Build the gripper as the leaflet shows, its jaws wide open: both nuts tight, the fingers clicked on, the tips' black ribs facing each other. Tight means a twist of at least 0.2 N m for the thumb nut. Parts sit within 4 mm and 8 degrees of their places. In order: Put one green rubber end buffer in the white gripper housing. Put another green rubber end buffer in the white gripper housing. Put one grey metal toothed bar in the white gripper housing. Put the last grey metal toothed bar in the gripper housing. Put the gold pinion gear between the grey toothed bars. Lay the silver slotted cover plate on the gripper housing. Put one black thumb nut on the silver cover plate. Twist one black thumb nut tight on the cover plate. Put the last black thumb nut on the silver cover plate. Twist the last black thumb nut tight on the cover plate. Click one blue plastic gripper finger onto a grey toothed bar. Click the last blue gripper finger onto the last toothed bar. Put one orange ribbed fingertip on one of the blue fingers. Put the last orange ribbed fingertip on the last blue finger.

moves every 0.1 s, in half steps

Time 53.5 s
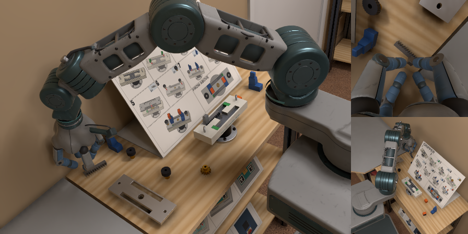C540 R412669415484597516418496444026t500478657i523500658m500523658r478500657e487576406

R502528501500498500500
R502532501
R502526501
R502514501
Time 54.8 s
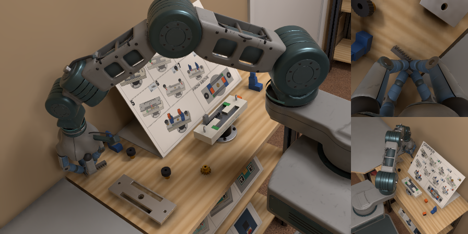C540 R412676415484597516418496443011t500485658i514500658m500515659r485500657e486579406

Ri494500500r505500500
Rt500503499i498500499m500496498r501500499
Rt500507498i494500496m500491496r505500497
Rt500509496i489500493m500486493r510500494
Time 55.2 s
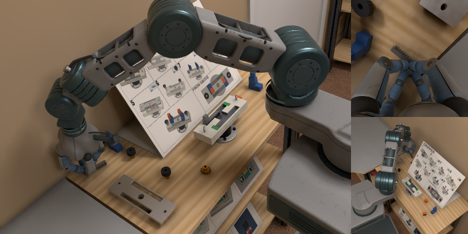C540 R412676415484597516418496443010t500486658i513500658m500515658r486500658e486579406

Rt500509495i487500492m500484492r513500493
Ri488500493
Rr511500494
Rt500509496
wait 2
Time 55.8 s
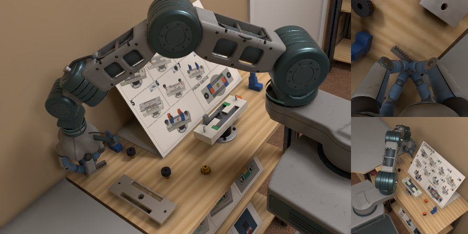C540 R412676415484597516418496443009t500486657i512500657m500514658r487500657e486579406

R503500495500514500500t500508496i491500495m500487493r509500495
R505500489500528500500t500507497i492500496m500489494r507500496
R506500485502536501500
R507500487502534501500t500505498i494500497m500491496r505500498
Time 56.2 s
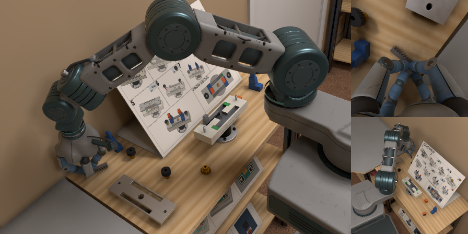C540 R413676413487597518410496457009t500486658i512500657m500514658r487500657e485579403

R504500493500522500500t500502499i498500499m500497499r502500499
R502500499t500499500i501500500m500501500r499500500
Rt500497500i503500500m500503500r497500500
Rt500495500i505500500m500505500r495500500
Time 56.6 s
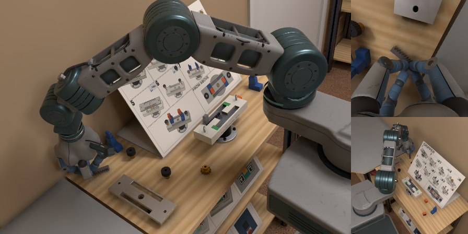C540 R413676412489597520406496466013t500484658i513500658m500516658r485500657e484579402

Rt500491500i510500500m500509499r491500500
Rt500493500m500507499r494500500
Rt500496500i506500500m500504499r496500500
hold
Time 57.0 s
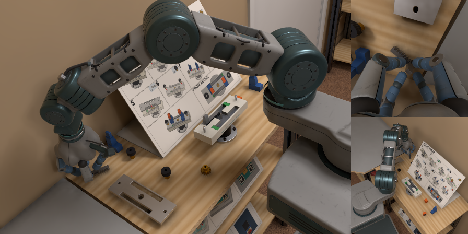C540 R413676412489597520406496466028t500476658i522500658m500524657r478500657e484579402

hold
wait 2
R498498501489500493500
R497496503477500486500
R497496505471500484500
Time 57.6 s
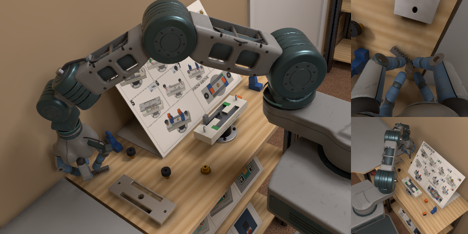C540 R413675412493599512406498466028t500476658i523500658m500524657r477500657e483581405

R498494506475500485500m500499500
R499496504484500492500
hold
R502500501
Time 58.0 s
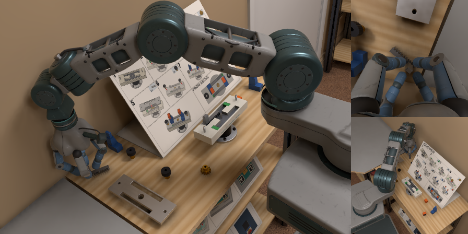C540 R413675413500600500406500466027t500476658i523500658m500523657r477500657e480584410

hold
hold
R499504502500496500500
R499506504t500506500i495500500m500496500r505500500
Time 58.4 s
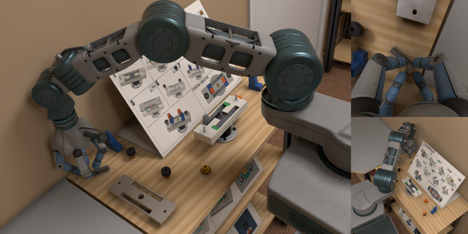C540 R413675413500600500406500465027t500476658i523500658m500523657r477500657e481583410

R499504502500496500500
R500502500t500506500i495500500m500495500
Rt500506500i495500500m500495500r505500500
Rt500506500i495500500m500495500r505500500
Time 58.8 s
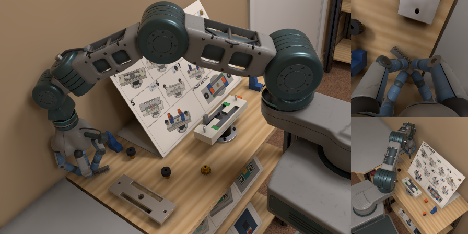C540 R413676413500600500407500464015t500484658i518500658m500518657r482500657e480584410

Rt500506500i495500500m500495500r505500500
Rt500500499i495500500m500499500r505500500
Ri495500500m500500499r505500500
Rt500504498i499500499m500497498r501500499
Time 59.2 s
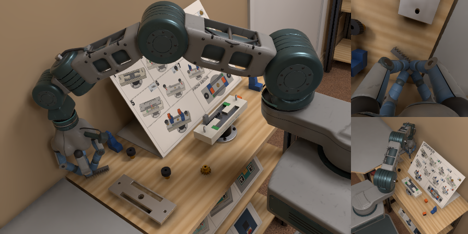C540 R413675413500600500407500464012t500485658i513500658m500517658r487500658e480584410

Rt500508497i494500496m500491496r506500496
Rt500511496i488500493m500486494r511500493
Rt500512495i484500491m500483492r515500492
hold
Rt500511494r514500492
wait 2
R510480501500512500500
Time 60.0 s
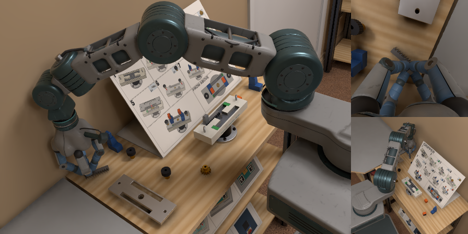C540 R413675413500600500406500465009t500488658i512500657m500515658r488500657e480584410

R527460501500526500500
R555444502500550500500
R583440505500572500500e574426517
R605438509498586499500
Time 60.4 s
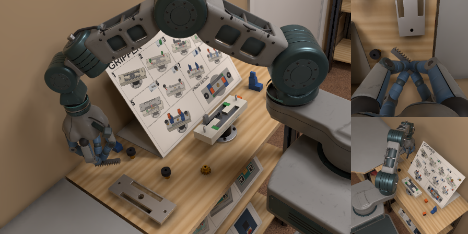C540 R426664414499600501400499505009t500488658i512500657m500515658r488500657e490572412

R617438512498590499500
R620444515499588498500
R621450519499584498500
R624456524499582498500
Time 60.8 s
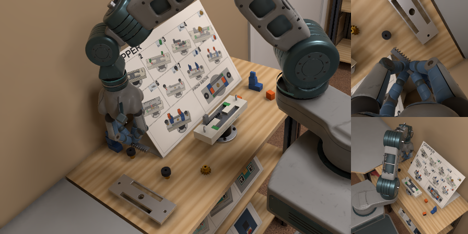C540 R451653417499600501422499562009t500488658i512500657m500515658r488500657e513556416

R627460529499580498500
R626468533499580498500
R625476537499578498500
R626486541499578498500
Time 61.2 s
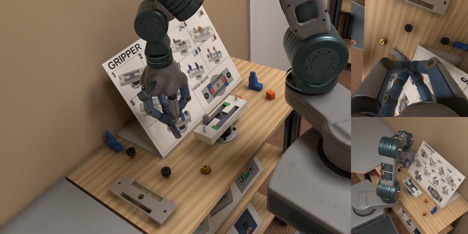C540 R477647424499600501468499595009t500488658i512500657m500515658r488500657e537546420

R626494548498578499500
R623504551502580507500
R620514554507580514500
R613528557507580520500e625498506
